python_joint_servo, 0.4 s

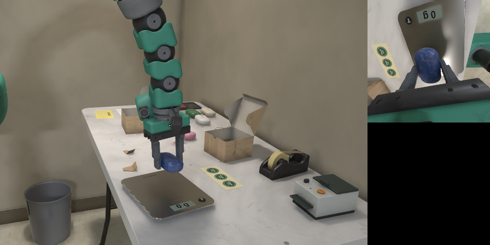R joints 11 18 16 25 -40 8 -100, 527 -196 86, 7 1 -100, -98 -17 -7, 55. Torso joints 403. Camera 238 -988 458, 36 88 -30, 93 -37 4
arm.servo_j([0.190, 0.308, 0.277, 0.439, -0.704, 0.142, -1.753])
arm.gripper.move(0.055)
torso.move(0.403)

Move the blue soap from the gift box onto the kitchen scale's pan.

arm.servo_j([0.243, 0.327, 0.264, 0.446, -0.732, 0.115, -1.753])
arm.gripper.move(0.048)
